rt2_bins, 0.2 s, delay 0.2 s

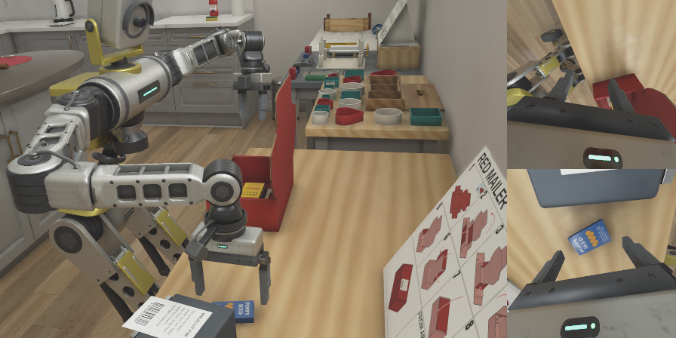R 442 -433 44, 0 0 -100, -100 3 0, 107. L 310 230 151, 1 -21 -98, 89 -44 10, 64. Base. Camera 678 -1076 570, -25 88 -40, 97 25 -5

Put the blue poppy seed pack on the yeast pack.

0 128 126 117 128 128 140 6 128 128 128 128 128 128 106 128 128 128
